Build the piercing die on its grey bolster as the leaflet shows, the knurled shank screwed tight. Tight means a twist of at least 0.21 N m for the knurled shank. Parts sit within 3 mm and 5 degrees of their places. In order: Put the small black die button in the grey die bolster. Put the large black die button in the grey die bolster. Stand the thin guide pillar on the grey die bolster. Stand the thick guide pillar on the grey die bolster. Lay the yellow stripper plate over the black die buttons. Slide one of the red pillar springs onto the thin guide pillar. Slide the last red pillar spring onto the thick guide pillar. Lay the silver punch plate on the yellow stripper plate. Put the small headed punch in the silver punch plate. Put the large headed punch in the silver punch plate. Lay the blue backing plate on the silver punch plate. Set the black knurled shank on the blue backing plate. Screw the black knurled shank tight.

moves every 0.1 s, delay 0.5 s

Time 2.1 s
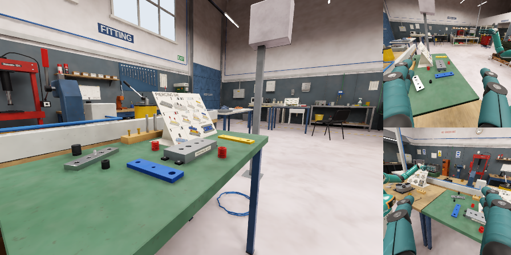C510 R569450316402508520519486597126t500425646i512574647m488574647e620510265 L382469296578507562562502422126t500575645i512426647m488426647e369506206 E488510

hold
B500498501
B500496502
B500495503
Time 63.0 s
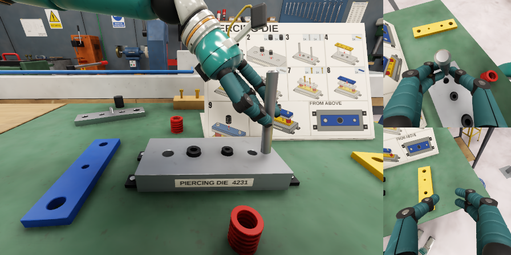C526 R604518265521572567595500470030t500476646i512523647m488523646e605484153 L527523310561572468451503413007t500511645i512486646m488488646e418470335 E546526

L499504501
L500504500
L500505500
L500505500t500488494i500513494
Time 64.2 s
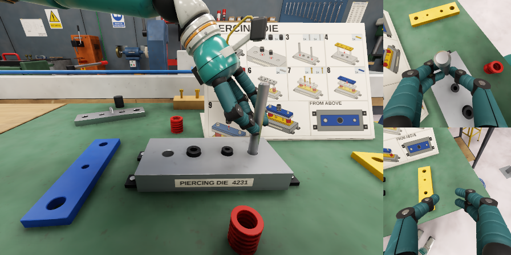C526 R604518265521572567595500470030t500476646i512523647m488523646e605484153 L525528311555579473451505413007t500511645i512486646m488489646e420470335 E546526

L500503500
L500501500
hold
hold
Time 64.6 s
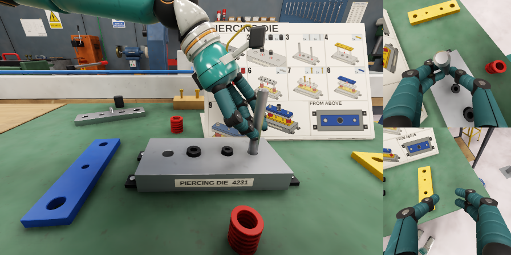C526 R604518265521572567595500470030t500476646i512523647m488523646e605484153 L525530311555579473451505413007t500511645i512486646m488489646e420472335 E546526

L500501500t500492497i500509497m500505499
Lt500498499i500502499m500501499
L500500500t500501500i500499500m500499500
Lt500502500i500498500m500497500
L500499500t500503500i500497500m500496500
L499498501t500506500i500495500m500494500
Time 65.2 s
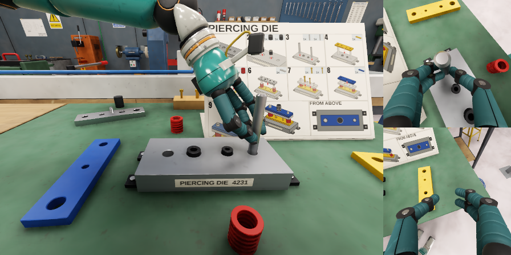C526 R604518265521572567595500470030t500476646i512523647m488523646e605484153 L525531311555579473451505413007t500511645i512486646m488489646e420472335 E546526

L497496501t500515500i500486500m500486500
L494492502i500490500m500487501
L488483506t500510500
L482474510i500498500
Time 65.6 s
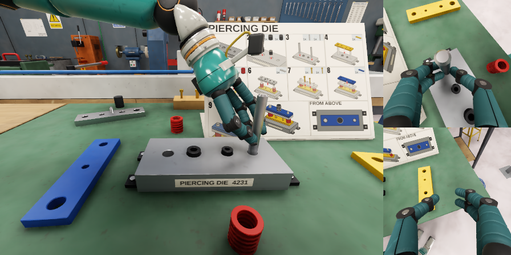C526 R604518265521572567595500470030t500476646i512523647m488523646e605484153 L525531311555579473451505413012t500514645i512483646m488486646e420472335 E546526

L476467514501501501500
L472463519501502503500
L469462526502504505500
L467463532504506507500
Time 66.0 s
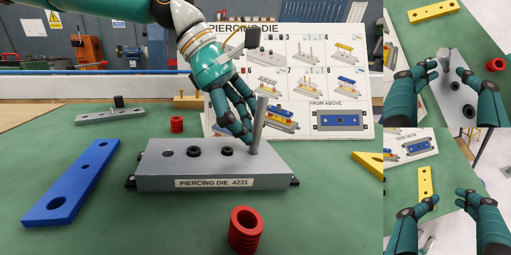C526 R604518265521572567595500470030t500476646i512523647m488523646e605484153 L521526313555579473451505413039t500529645i512472646m488473647e417469334 E546526

L466465536505508509500
L466468540506508509500
L466471544506506508500
L467476546505504507500
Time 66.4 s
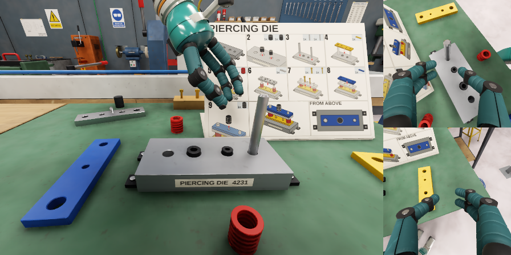C526 R604518265521572567595500470030t500476646i512523647m488523646e605484153 L508510322550583474447505415041t500530645i512472646m488472647e407456328 E546526

L470483549502498505500
L476491553500491503500e503501502
L487503557499485500500e509505507
L500513556498482498500e515514513
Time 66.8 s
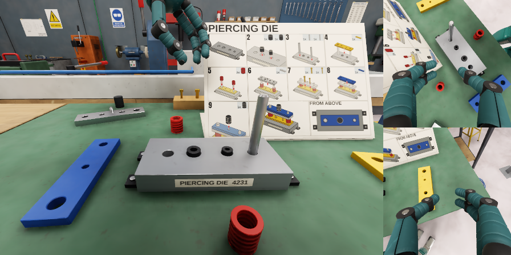C526 R604518265521572567595500470030t500476646i512523647m488523646e605484153 L495498337539589476439505421041t500530645i512472646m488472647e403449325 E546526

L514522552496479495500
L526529547496476492500
L534530541496474489500
L539530536497473487500
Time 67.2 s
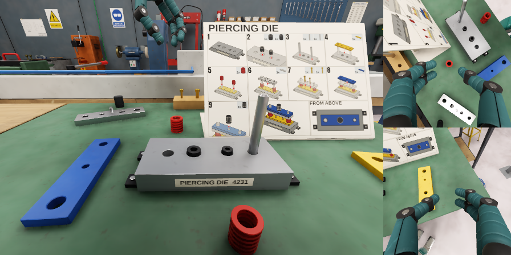C526 R604518265521572566595500470030t500476646i512523647m488523646e605484154 L485494360538590481448504415041t500530645i512472646m488472647e405449326 E546526

L542530532499473486500
L544529529500474486500
L545529527501477486500
L543528524502480488500
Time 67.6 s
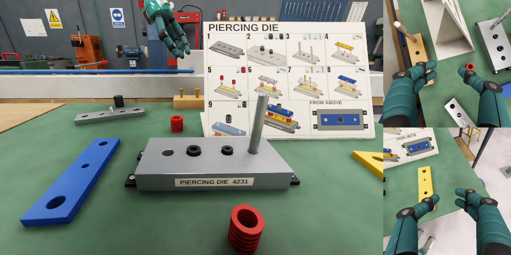C526 R604517265521572566595500470030t500476646i512523647m488523646e605484153 L495503380553584490479501402041t500530645i512472646m488472647e413459332 E546526

L533524516502487492500
L523518510501494496500
L514513505501498498500
L508508502
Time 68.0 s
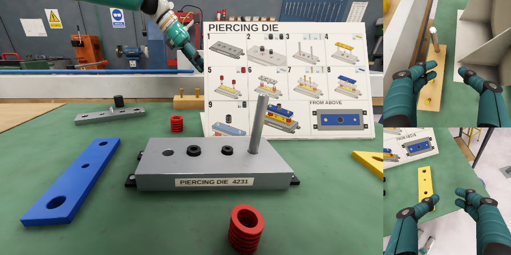C526 R604517265521572567595500470030t500476646i512523647m488523646e605484154 L513515394569572511515500401041t500530645i512472646m488472647e420469335 E546526

L503504501
hold
hold
hold
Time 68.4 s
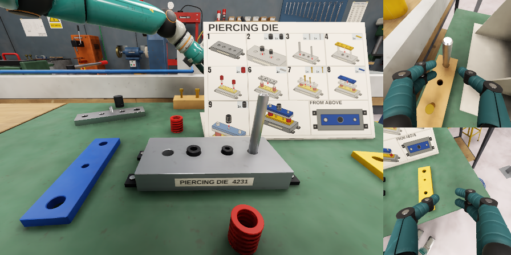C526 R604517265521572567595500470030t500476646i512523647m488523646e605484153 L524523399572566520527500404041t500530645i512472646m488472647e427476337 E546526

L505505501t500496500i500505500m500505500
L510509502
L514512503t500496500i500505500m500505500
L515512505t500496500i500505500m500505500
R500500500 L514511504t500496500i500505500m500505500
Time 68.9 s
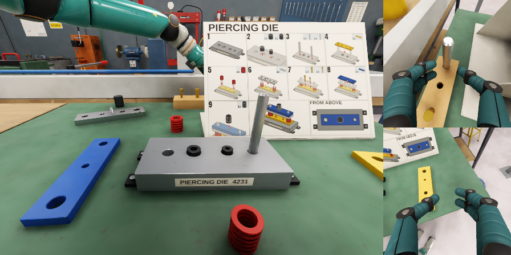C526 R604517265521572567595500470030t500476646i512523647m488523646e605484153 L525524399573566520527500404041t500530645i512472646m488472647e428477337 E546526

L511509503t500496500i500505500m500505500
L507506502t500496500i500505500m500505500
L504503501t500496500i500505500m500505500
L502501501t500496500i500505500m500505500
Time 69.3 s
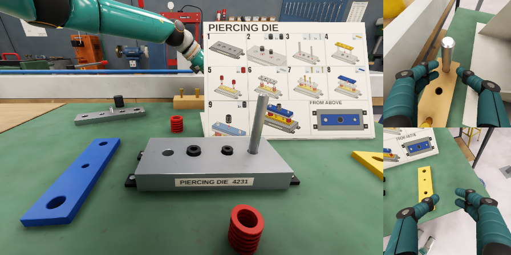C526 R604517265521572566595500470030t500476646i512523647m488523646e605484153 L530528401573566520527500404031t500525645i512477646m488477647e434480338 E546526

Lt500496501i500505500m500505500
Lt500496501i500505500m500501500
Lt500498499i500502499m500503499
Lt500493496i500506497m500507497
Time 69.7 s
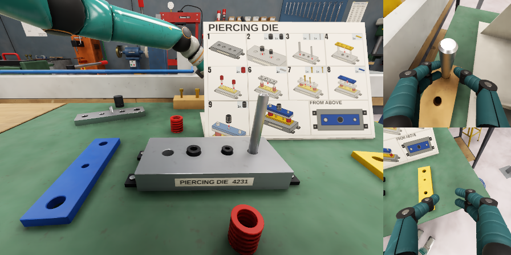C526 R604517265521572567595500470030t500476646i512523647m488523646e605484153 L533531402572566520527500404020t500520645i512483647m488483647e439482338 E546526

Lt500487494i500510495m500512495
L501498499t500486494i500511495m500512495
L500495499i500511496
L500491500
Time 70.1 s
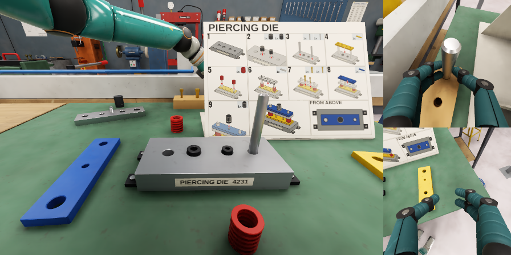C526 R604517265521572567595500470030t500476646i512523647m488523646e605484153 L534531402572566520527500404015t500518646i512486647m488485647e439482338 E546526

L500480501m500512496
L500470500
L495464500e493478501
L489463501
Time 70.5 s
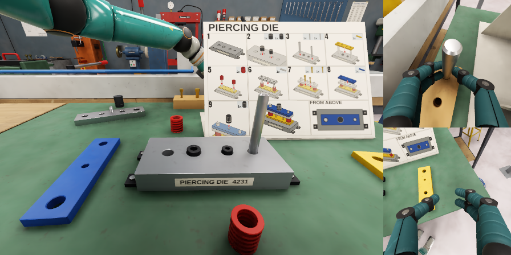C526 R604517265521572566595500470030t500476646i512523647m488523646e605484153 L534531402572566520527500404013t500517645i512487646m488486646e439482338 E546526

L478465502m500508497
L471471502
L472476503
L479483502
